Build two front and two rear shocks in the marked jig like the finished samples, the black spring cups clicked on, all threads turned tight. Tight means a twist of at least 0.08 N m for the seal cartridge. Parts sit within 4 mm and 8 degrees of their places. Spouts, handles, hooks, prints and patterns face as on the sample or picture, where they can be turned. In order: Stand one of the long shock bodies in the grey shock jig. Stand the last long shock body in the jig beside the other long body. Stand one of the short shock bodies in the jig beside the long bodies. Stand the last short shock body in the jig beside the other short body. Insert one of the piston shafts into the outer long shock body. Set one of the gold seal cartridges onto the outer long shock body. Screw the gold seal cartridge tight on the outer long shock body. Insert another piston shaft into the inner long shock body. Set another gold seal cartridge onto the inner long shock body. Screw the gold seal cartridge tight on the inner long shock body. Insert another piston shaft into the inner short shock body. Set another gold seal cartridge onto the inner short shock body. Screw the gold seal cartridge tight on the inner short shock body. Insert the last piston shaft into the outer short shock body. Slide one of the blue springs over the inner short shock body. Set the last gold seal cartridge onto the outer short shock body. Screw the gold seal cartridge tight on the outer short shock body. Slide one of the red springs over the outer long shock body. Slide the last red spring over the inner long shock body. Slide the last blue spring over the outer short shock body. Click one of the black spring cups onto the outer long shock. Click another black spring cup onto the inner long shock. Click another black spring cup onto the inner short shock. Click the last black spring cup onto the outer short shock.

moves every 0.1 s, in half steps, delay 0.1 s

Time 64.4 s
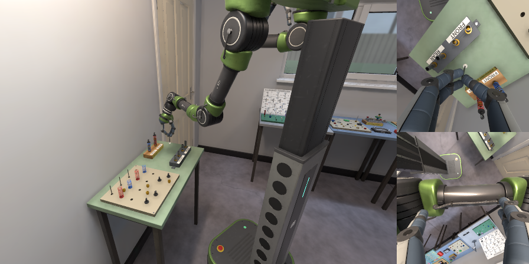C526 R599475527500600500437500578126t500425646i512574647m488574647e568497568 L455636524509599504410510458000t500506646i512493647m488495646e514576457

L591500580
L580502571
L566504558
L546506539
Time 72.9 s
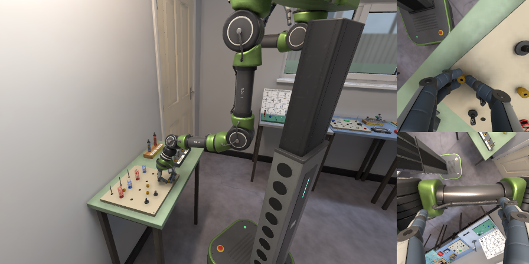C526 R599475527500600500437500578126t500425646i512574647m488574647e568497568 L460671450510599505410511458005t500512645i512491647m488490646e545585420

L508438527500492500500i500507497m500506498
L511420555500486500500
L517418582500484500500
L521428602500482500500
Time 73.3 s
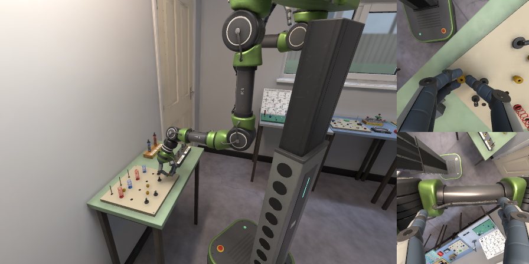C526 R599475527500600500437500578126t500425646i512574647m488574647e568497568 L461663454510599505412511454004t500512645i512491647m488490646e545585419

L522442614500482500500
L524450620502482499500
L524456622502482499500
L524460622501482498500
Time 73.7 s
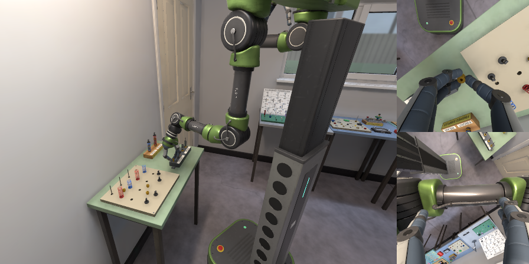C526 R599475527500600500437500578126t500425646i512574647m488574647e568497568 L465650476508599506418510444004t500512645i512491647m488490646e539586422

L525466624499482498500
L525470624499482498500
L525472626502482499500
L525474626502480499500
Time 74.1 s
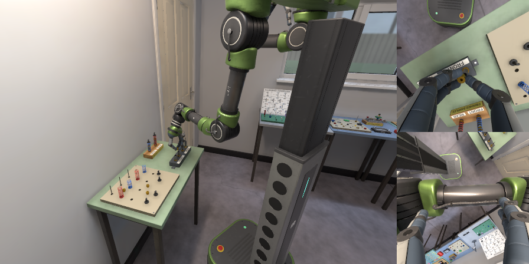C526 R599475527500600500437500578126t500425646i512574647m488574647e568497568 L469645498508599506425510435004t500512645i512491647m488490646e530585433

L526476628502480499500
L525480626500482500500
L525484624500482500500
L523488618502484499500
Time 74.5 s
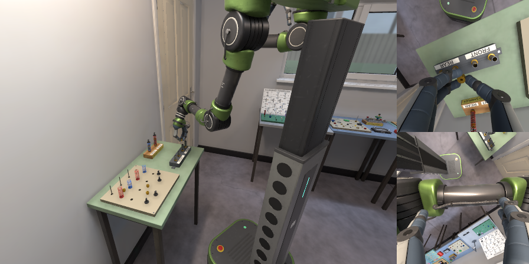C526 R599475527500600500437500578126t500425646i512574647m488574647e568497568 L473641520507599507433510427004t500512645i512491647m488490646e523581450

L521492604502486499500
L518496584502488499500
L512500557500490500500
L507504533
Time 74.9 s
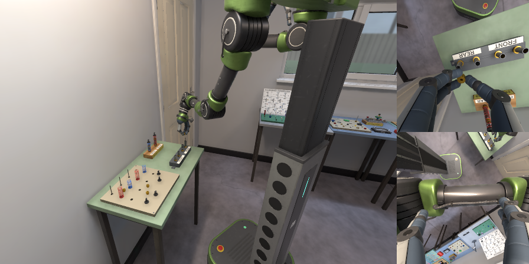C526 R599475528500600500437500578126t500425646i512574647m488574647e568497568 L476640537506599508439510422004t500512645i512491647m488490646e518573467

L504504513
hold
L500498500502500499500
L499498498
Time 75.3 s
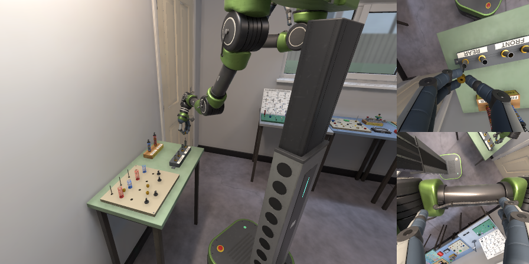C526 R599475527500600500437500578126t500425646i512574647m488574647e568497568 L477641542506599508441510420004t500512645i512491647m488490646e517570472

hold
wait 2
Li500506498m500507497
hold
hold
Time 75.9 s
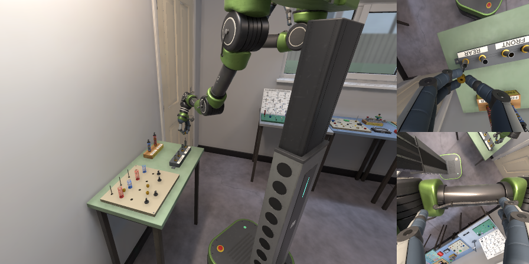C526 R599475527500600500437500578126t500425646i512574647m488574647e568497568 L477641542506599509441511420004t500512645i512491647m488490646e517570472

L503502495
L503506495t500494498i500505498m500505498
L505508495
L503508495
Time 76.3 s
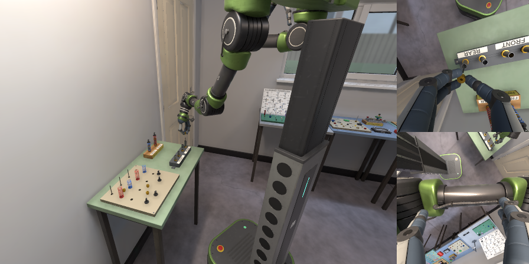C526 R599475527500600500437500578126t500425646i512574647m488574647e568497568 L477642542506599509441511420004t500512645i512490647m488490646e517570472

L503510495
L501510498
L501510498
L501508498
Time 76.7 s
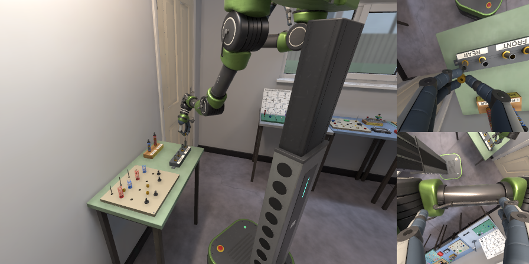C526 R599475527500600500437500578126t500425646i512574647m488574647e568497568 L478644541506599509441511420005t500512645i512490647m488490646e517570472

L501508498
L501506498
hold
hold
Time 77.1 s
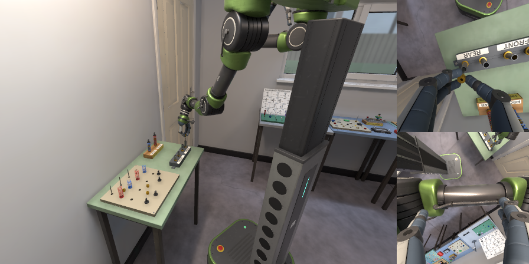C526 R599475527500600500437500578126t500425646i512574647m488574647e568497568 L478645541506599509441511420005t500512645i512490647m488490646e517570472

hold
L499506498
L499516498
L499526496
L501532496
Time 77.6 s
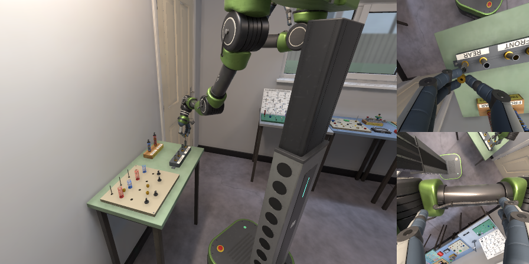C526 R599475527500600500437500578126t500425646i512574647m488574647e568497568 L478647541506599509441511420005t500512645i512490647m488490646e517569472

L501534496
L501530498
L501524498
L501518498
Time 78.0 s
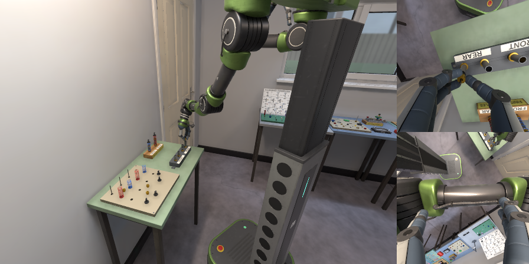C526 R599475527500600500437500578126t500425646i512574647m488574647e568497568 L478652541506599508441511420005t500512645i512490647m488490646e516568474

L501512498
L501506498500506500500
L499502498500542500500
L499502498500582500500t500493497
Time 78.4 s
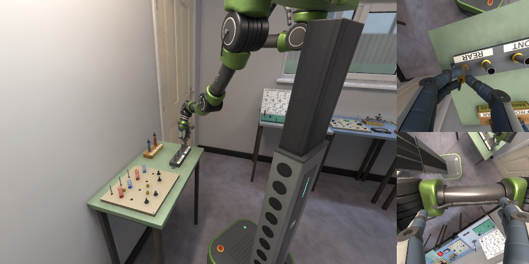C526 R599475527500600500437500578126t500425646i512574647m488574647e568497568 L478655541506599509441511420005t500512645i512490647m488490646e516567475

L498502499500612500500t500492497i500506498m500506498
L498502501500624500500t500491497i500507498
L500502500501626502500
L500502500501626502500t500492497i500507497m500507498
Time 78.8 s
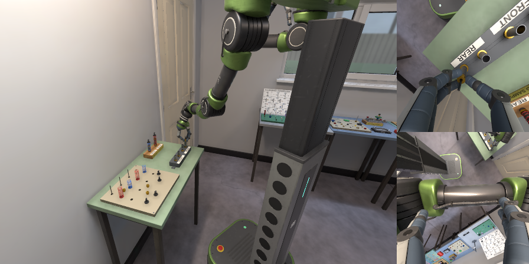C526 R599475527500600500437500578126t500425646i512574647m488574647e568497568 L477655542511599504407512464004t500511645i512490647m488490646e519572469

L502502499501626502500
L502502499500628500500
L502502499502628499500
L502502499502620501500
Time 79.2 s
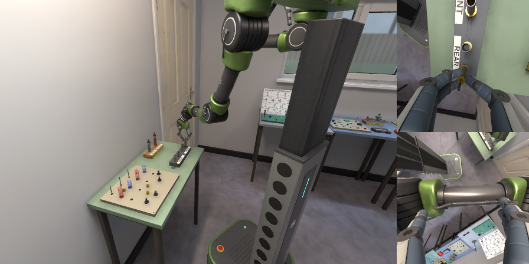C526 R599475527500600500437500578126t500425646i512574647m488574647e568497568 L478655542511599495408512538004t500512645i512491647m488490646e521576461

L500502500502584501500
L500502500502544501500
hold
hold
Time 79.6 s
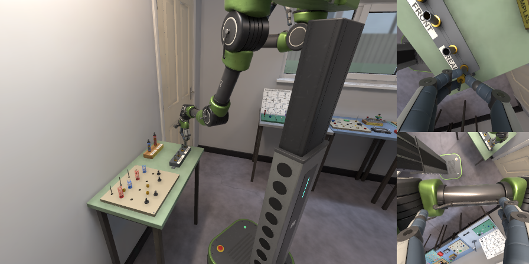C526 R599475527500600500437500578126t500425646i512574647m488574647e568497568 L478655543507599491440511579004t500511645i512491647m488490646e521578458

hold
L500500494t500494498i500505498m500505498
L500500494500490500500t500498499i500502499m500502499
L500502492500456500500t500501500i500499500m500499500
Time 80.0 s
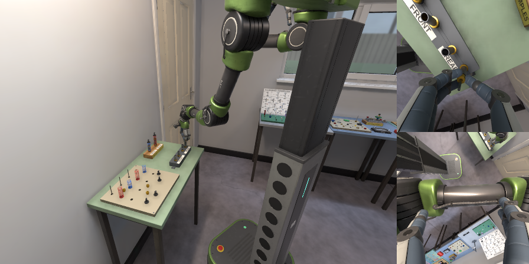C526 R599475527500600500437500578126t500425646i512574647m488574647e568497568 L478655543506599491442511581004t500511645i512490647m488490646e521578457

L500502492500418500500t500502500i500498500m500498500
L500502492500386500500t500503500i500496500m500497500
L500500494500370500500t500504500i500495500m500496500
L498498494501362502500
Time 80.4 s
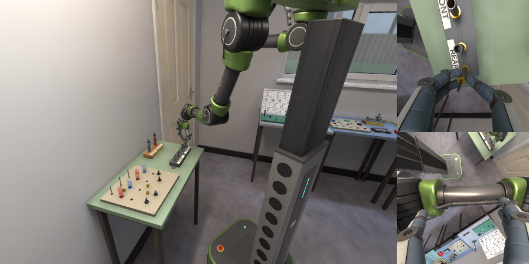C526 R599475527500600500437500578126t500425646i512574647m488574647e568497568 L478656542511599495411512544010t500515645i512488647m488487647e521577459

L497496497501360502500i500496500m500497500
L499498496499358502500
L501498496498358501500i500499500
L503496495498360501500
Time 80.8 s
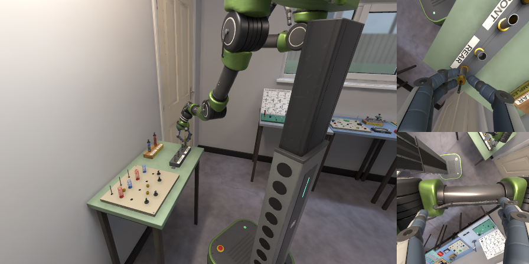C526 R599475527500600500437500578126t500425646i512574647m488574647e568497568 L478656541511599505408512463016t500517645i512483647m488484647e520573467

L502496493500360500500
L502496493500360500500
L505498495500358500500
L505496496498360499500
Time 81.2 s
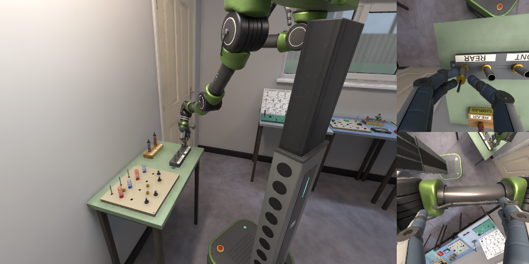C526 R599475527500600500437500578126t500425646i512574647m488574647e568497568 L478656541503599512467512406017t500517645i512483647m488484647e515566476

L505496496498360499500
L503496497499360498500
L505498496500360500500
L503496497500358500500
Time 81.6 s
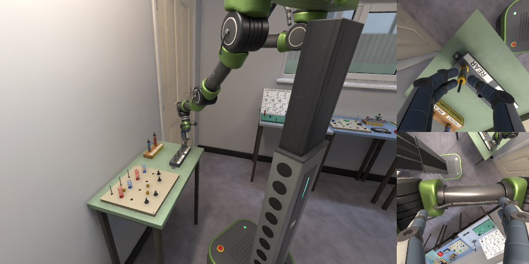C526 R599475528500600500437500578126t500425646i512574647m488574647e568497568 L479656541494599510548512413017t500517645i512483647m488484647e509560481

L504496499499358498500
L504498499501358498500
L504498499501360498500
L502498499502360499500
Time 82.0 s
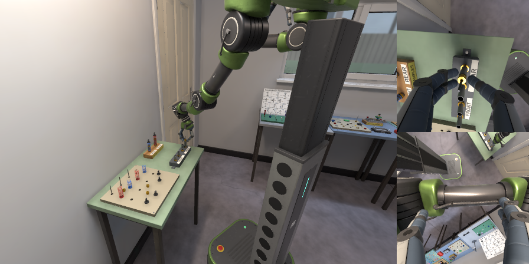C526 R599475527500600500437500578126t500425646i512574647m488574647e568497568 L479656542489599502597512480017t500517645i512483647m488484647e508564476

L501498502502360499500
L501498502502360499500
L500498500502360499500
L498498501502360499500
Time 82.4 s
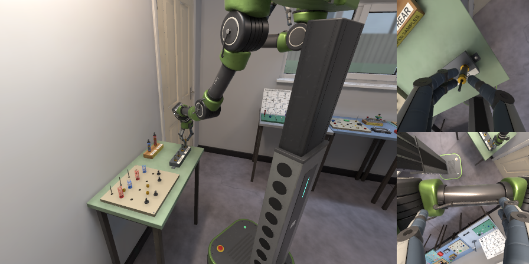C526 R599475527500600500437500578126t500425646i512574647m488574647e568497568 L479656542490599494585512551017t500517645i512483647m488484647e512572465

L498498499502360499500
L498498501502364499500
L500498500502370499500
L500498500502394499500t500496500i500506500m500505500
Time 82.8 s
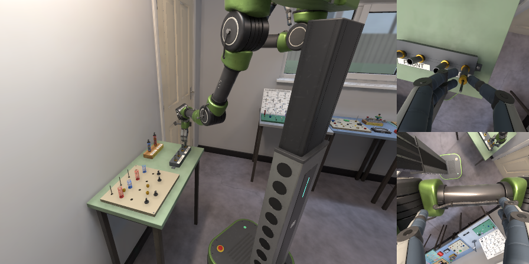C526 R599475527500600500437500578126t500425646i512574647m488574647e568497568 L478656542498599488519512597017t500517645i512483647m488484647e517577458

L500498500502436501500
L502500499501476502500t500496500i500506500m500505500
L502498499501504502500t500495500i500506500m500505500
L501498498500532500500t500501500i500503500m500505500
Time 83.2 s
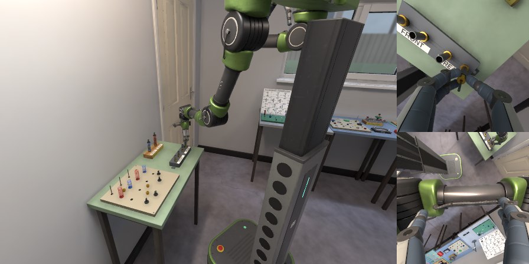C526 R599475527500600500437500578126t500425646i512574647m488574647e568497568 L478656542503599490473511596009t500514645i512489647m488488647e520578456

L503498497500570500500t500498499i500502499m500502499
L503500497500602500500t500495498i500504498m500504498
L505500496500624500500t500491496i500505497
L505500496500634500500i500506497m500504498
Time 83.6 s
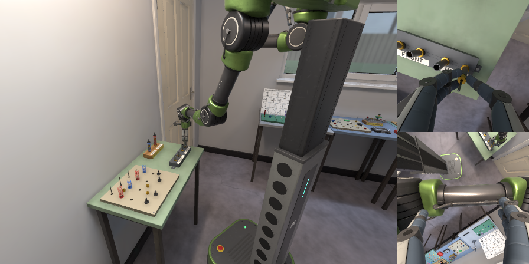C526 R599475527500600500437500578126t500425646i512574647m488574647e568497568 L478656542499599489506511599007t500514645i512490647m488490647e519577457

L505498496501640498500t500492497m500504498
L505498496501640498500t500493498i500507497m500505498
L503496497501640498500
L503496495500640500500
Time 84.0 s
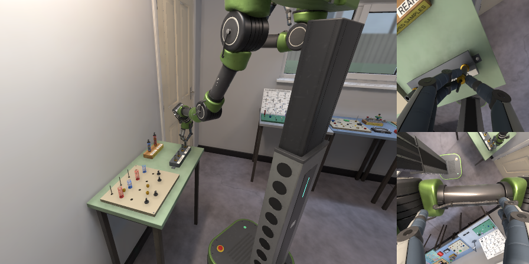C526 R599475527500600500437500578126t500425646i512574647m488574647e568497568 L479656542491599493577512563004t500512645i512490646m488490646e513573463

L503498495500640500500
L502498493500640500500
L500498494499640498500
L500498494498640499500
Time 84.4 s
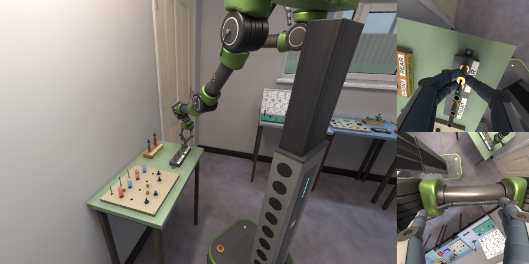C526 R599475527500600500437500578126t500425646i512574647m488574647e568497568 L479656541489599504596512474004t500512645i512490646m488490646e509566473

L500496494498638501500
L500496494498638501500
L498498494500640500500
L496496495498640501500
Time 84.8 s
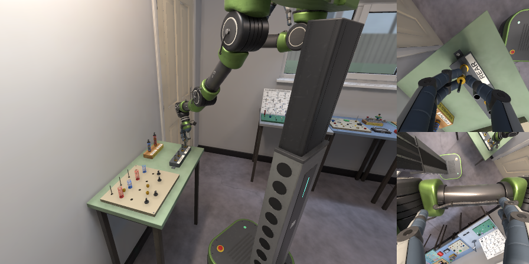C526 R599475527500600500437500578126t500425646i512574647m488574647e568497568 L478656541494599510554512417004t500512645i512490646m488490646e508561480

L497498497498640501500
L497498497499640502500
L499498498500640500500
L498498499501640502500
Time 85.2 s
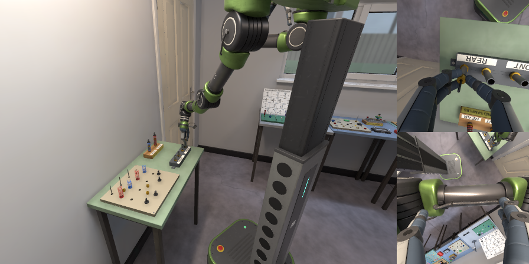C526 R599475527500600500437500578126t500425646i512574647m488574647e568497568 L478656541503599511473512404004t500512645i512490646m488490646e513563479

L498498499501640502500
L499498498501640502500
L500498500501638502500
L500498500501638502500
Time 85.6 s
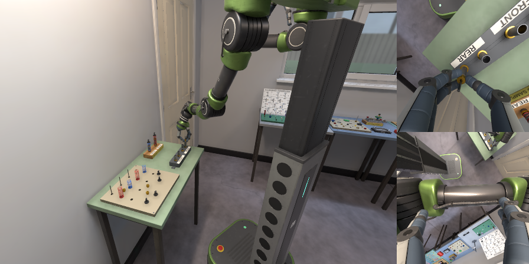C526 R599475527500600500437500578126t500425646i512574647m488574647e568497568 L478656542511599505411512457004t500512645i512490646m488490646e518571470

L501498502501638502500
L500498500501638502500
L502498499501634502500
L502498499502624501500
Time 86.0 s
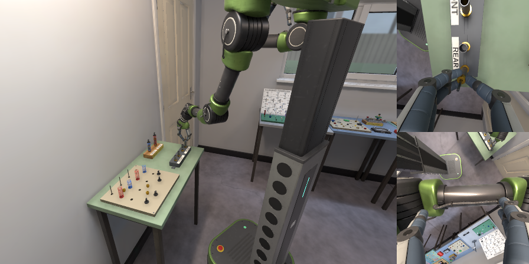C526 R599475527500600500437500578126t500425646i512574647m488574647e568497568 L478656542510599494412512546004t500512645i512490646m488490646e521576461

L501498502502586501500
L500498500502544501500
Lt500496498i500504498m500502499
hold
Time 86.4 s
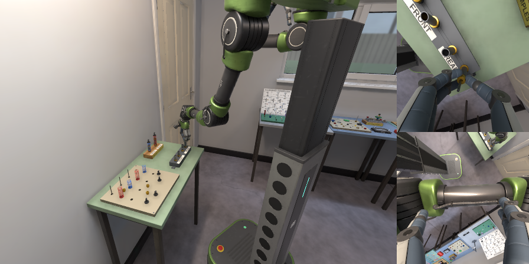C526 R599475527500600500437500578126t500425646i512574647m488574647e568497568 L478656542506599491443511581004t500512645i512490646m488490646e521578457

hold
L499496498500498500500t500497499i500504499
L499494498500488500500t500499500i500501500m500501500
L499494496499452498500t500501500i500499500m500499500
L499496496499414498500t500502500i500498500m500498500
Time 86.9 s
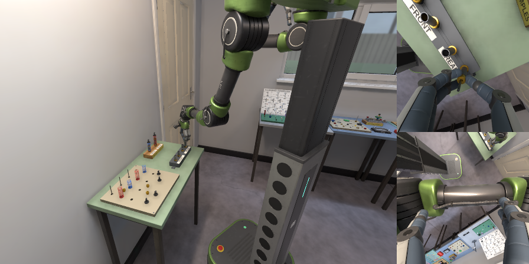C526 R599475527500600500437500578126t500425646i512574647m488574647e568497568 L478656542506599491443511581005t500512645i512490647m488490646e521578457

L498498494498382501500t500503500i500497500m500496500
L499498496499368502500t500503500i500496500
L499498496499360502500m500497500
L499498496501358502500i500497500
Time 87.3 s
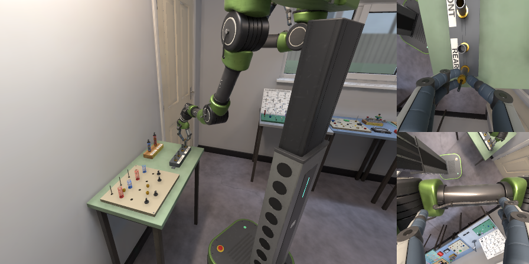C526 R599475527500600500437500578126t500425646i512574647m488574647e568497568 L478656542511599495410512542011t500515645i512487647m488487646e521576461

L500498494501358502500t500501500m500498500
L500498494501360502500
L502496493498360501500
L503496495498360501500
